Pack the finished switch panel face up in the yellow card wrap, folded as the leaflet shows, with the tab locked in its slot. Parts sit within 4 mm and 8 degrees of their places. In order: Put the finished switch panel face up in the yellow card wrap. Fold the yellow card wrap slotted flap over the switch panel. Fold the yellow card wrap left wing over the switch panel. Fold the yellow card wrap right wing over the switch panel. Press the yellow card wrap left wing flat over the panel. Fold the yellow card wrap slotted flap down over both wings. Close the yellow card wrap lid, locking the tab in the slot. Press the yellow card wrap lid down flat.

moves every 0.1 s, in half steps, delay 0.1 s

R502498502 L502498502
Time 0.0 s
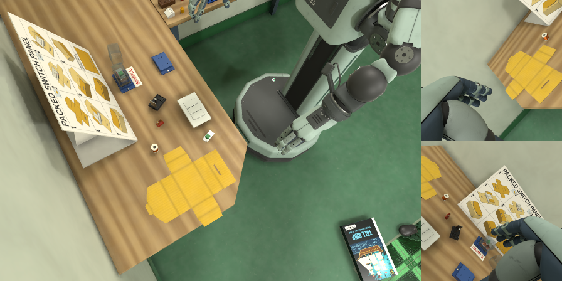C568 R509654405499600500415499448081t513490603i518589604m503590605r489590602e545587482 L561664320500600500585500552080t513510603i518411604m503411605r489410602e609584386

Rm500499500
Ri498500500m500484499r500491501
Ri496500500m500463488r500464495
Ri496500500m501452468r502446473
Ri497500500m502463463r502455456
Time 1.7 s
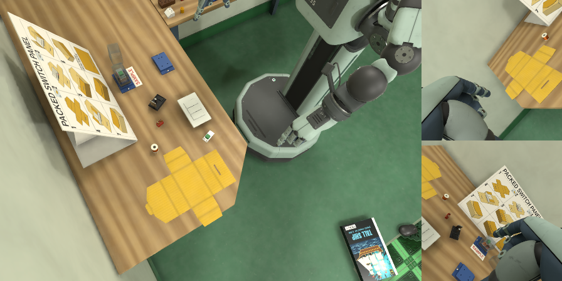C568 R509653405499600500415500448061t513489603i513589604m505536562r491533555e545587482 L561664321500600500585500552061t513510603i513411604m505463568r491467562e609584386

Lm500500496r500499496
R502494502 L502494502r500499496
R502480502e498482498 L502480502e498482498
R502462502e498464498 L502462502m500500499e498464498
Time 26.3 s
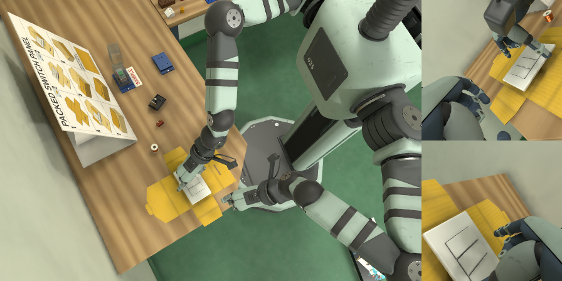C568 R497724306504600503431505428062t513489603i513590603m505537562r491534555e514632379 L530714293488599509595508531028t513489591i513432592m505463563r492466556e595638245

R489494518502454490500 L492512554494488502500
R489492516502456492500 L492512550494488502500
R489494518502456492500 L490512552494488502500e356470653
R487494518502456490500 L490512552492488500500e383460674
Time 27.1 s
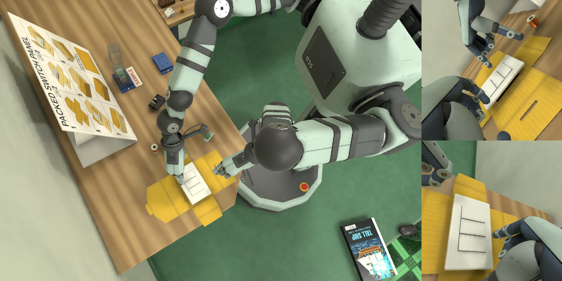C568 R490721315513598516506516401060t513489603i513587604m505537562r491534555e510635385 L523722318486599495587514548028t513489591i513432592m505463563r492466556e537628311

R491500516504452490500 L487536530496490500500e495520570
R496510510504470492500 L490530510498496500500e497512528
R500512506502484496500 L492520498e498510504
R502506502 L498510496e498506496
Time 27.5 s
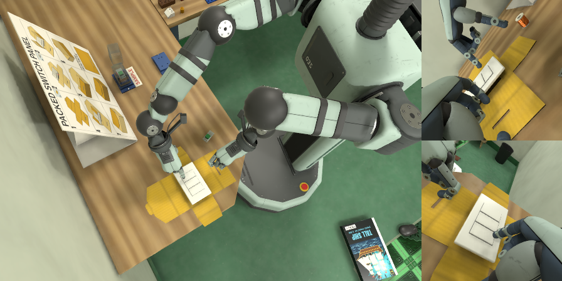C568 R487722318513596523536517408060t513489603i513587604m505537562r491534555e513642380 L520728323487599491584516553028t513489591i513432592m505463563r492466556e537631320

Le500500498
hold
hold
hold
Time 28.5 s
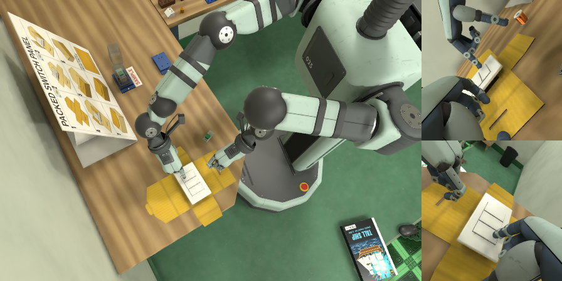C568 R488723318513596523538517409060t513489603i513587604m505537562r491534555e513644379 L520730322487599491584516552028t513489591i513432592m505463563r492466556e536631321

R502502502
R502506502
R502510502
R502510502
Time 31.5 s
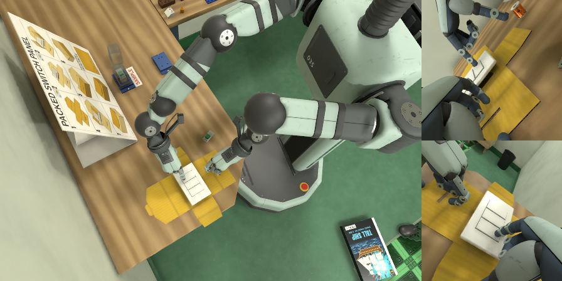C568 R487725319514597520539513409063t513489603i512591602m505537562r491534555e513648379 L518734321487599491583516553029t513490591i513432592m505463563r492466556e536635318

Ri499497501 L494500496
Ri499496502 L494496494
L494488494
Ri499495502 L492478494
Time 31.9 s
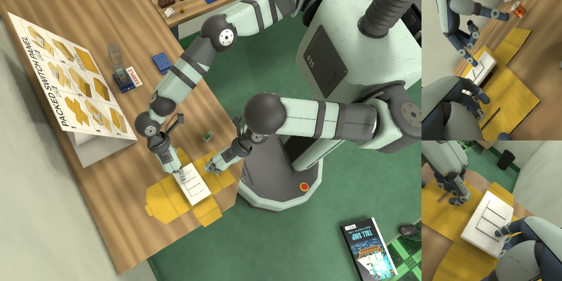C568 R487725318514597520538513409063t513489603i512592603m505537562r491534555e513648380 L518734320487599491583515553029t513490591i513432592m505463563r492466556e536634318

L488474494
Ri500494502 L486472489t500497499
R506518502 L482472487
Ri502493503 L479476485t500496498
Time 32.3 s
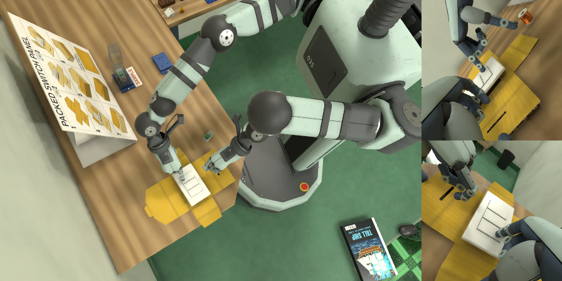C568 R487725318513597520538513408063t513489603i510592602m505537562r491534555e513648379 L516728319487599491583515553030t513490591i513432592m505463563r492466556e537628316

R508520504 L477480485
Ri504491504 L475482483
Ri505490504 L473486481t500496498
R510520506i505490504 L477492483e505492470
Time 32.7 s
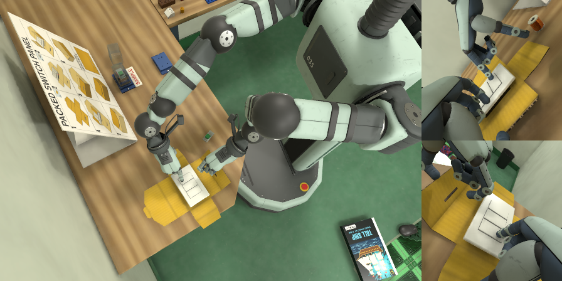C568 R486725318513597519537513408063t513489603i510592602m505537562r491534555e513648379 L511724317487599491583516553027t513487590i513432592m505463563r492466556e539623311

Ri505489504 L481496485
L488500492
Ri506488505 Lt500501500
Ri506487505 Lt500502500
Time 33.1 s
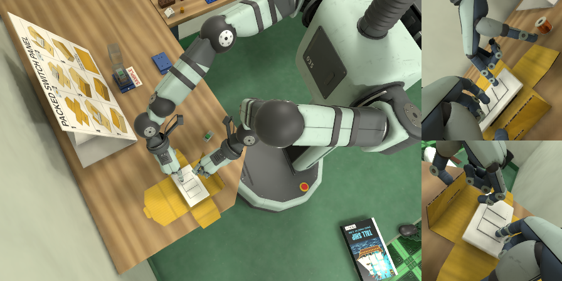C568 R486725317513597519537513408063t513489603i511592603m505537562r491534555e513648379 L509723315487599491583516553025t513486589i513432592m505463563r492466556e539622308

Lt500503501
Ri505487505 L508498498
Ri504487504 L524494497500498500500t500503500
Ri504487504 L540496500500496500500t500502500
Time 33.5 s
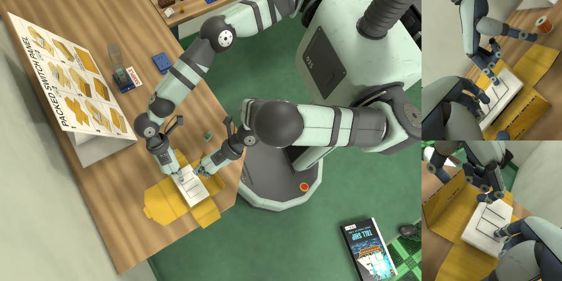C568 R486725317513597519537513408062t513489603i513590603m505537562r491534555e513648379 L510723315487599491583516553028t513488590i513432592m505463563r492466556e539622308

L550516508498496502500
L548536510498496504500
L532546503502494506500t500499500
Ri504486504 L510538488506496504500
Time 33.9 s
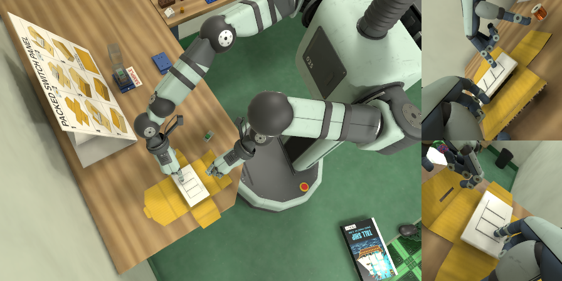C568 R486725317513597519537513408062t513489603i513590603m505537562r491534555e513647379 L519728316485598491581518556029t513490591i513432592m505463563r492466556e537628316

R514522511 L485514471504498502500
L471490463
Ri503485504 L473472467502496502500
L477462471504490504500
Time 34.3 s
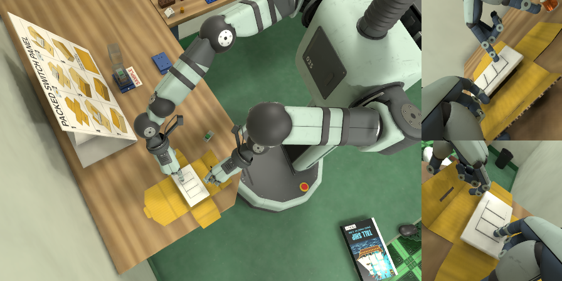C568 R486725317513597519537513408062t513489603i513590604m505537562r491534555e513647380 L515729309483598493579518559028t513489591i513432592m505463563r492466556e538628309

L473458467504488506500
L468460459504486508500t499500500
L466470457504486508500
Ri503485504 L466482457506486508500
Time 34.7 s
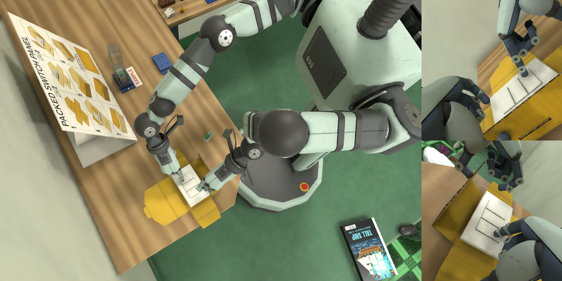C568 R486725317513597519537513408062t513489603i513590604m505537562r491534555e513647380 L509721302479598494573520566029t513489591i513432592m505463563r492466556e540621303

L468494457508486506500e516498449
L470506459510488502500t499500499
L471516465512494496500
Ri503484504 L475524471514498491500
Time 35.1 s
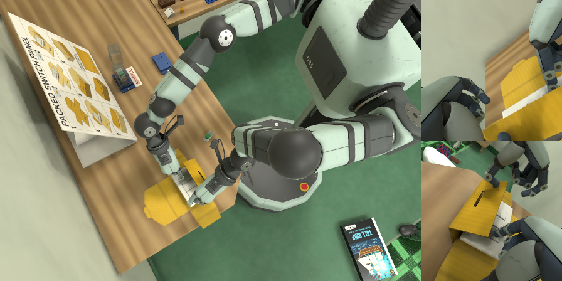C568 R486725317513597519537513408062t513489603i513590604m505537562r491534555e513647380 L502721293477597498566517574029t513489591i513432592m505463563r492466556e544619293

L479530477517502487500
L487528485517504487500
L494518492512504490500
L500510496506502494500
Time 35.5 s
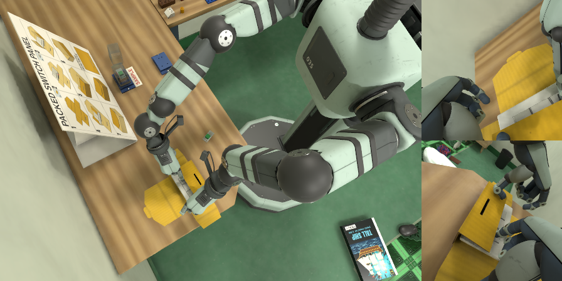C568 R486725317513597519537513408061t513489603i513589604m505537562r491534555e513647380 L498726289487599510568501574028t513489590i513432592m505463563r492466556e549621282

L504506494
R512522512 L508502488
L517494481496504506500
L525488473492516510500
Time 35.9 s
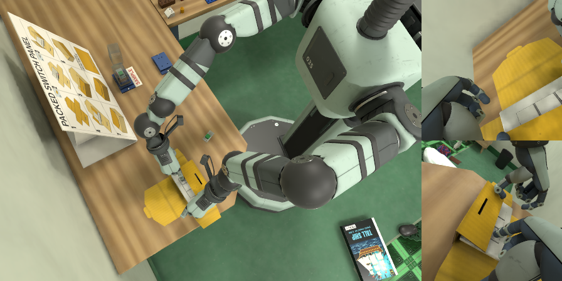C568 R486725317513597519537513408061t513489603i513589604m505537562r491534555e513647379 L500727287487599511568501573028t513489590i513432592m505463563r492466556e549621280

L531488467490538510500t501500500
L529490467490556510500t501500500
L523492473490566510500
L515492481492570508500
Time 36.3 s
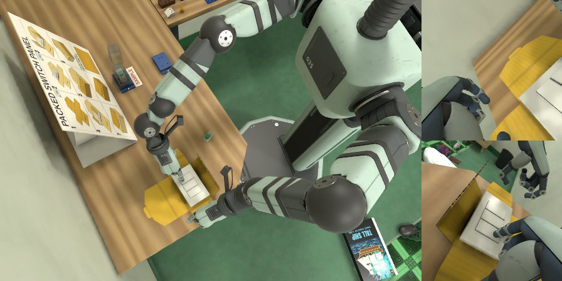C568 R486725317513597519537513408061t513489603i513588604m505537562r491534555e513647379 L506725280483598508590512543028t513489590i513432592m505463563r492466556e562617268

R511522514 L509494486492576506500
L506496490492580506500
L506498492492580504500
L506502492492580504500
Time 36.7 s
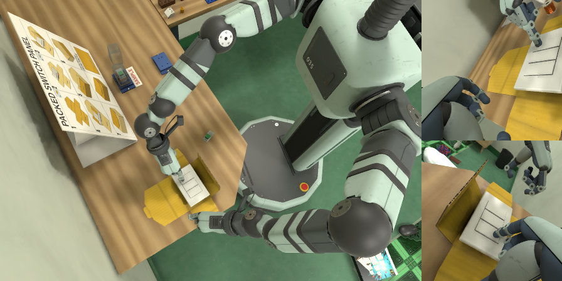C568 R486725317513597519537513408061t513489603i513588604m505537562r491534555e513647380 L508724277486598511598516486028t513489590i513432592m505463563r492466556e568619262

L506510492492580504500
Ri503486503 L508516492494578504500
L508520494496572504500
L508522496496562504500
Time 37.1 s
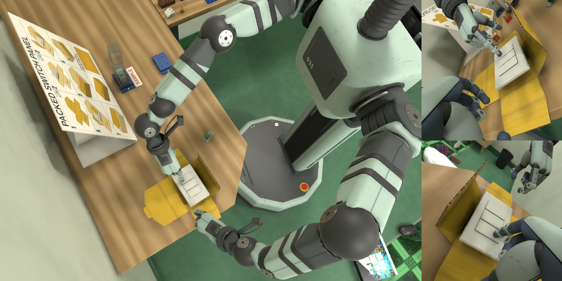C568 R486725317513597519537513408061t513489603i513589604m505537562r491534555e513647380 L510727275489599513573516434028t513489590i513432592m505463563r492466556e565627261

L504520500496548504500
L502514502498532502500
L502506502498516500500
hold
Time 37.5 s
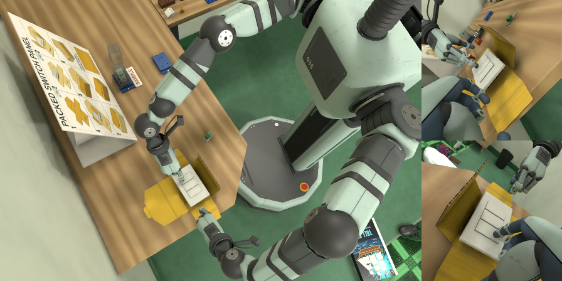C568 R486725317513597519537513408061t513489603i513589604m505537562r491534555e513647380 L510730275491599513553516417028t513489590i513432592m505463563r492466556e562634262

L500500502500500500500
hold
hold
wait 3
L500498504
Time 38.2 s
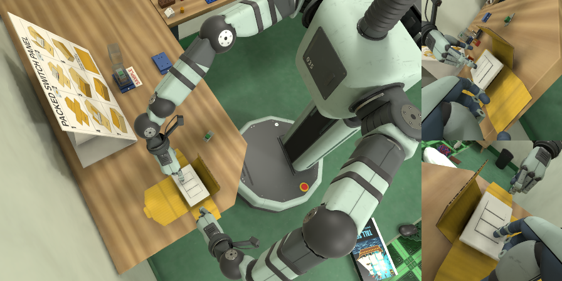C568 R486725317513597519537513408061t513489603i513589604m505537562r491534555e513647380 L510730275491599513553516417028t513489590i513432592m505463563r492466556e562634262

hold
hold
L500500502
Ri502486503
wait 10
L508512512514498509500
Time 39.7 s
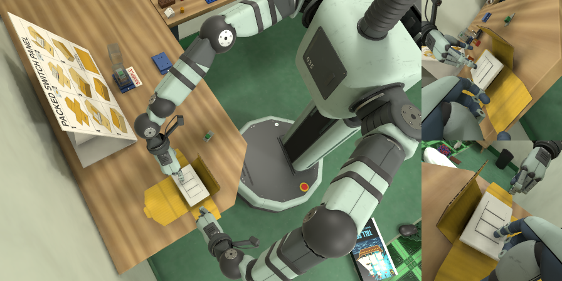C568 R486725317513597519537513408061t513489603i513589604m505537562r491534555e513647380 L510730275491599513553516417028t513489590i513432592m505463563r492466556e562634262

L513522523525498517500
L509526516529498519500
L502524508525498517500
Ri503486504 L496518508518498511500
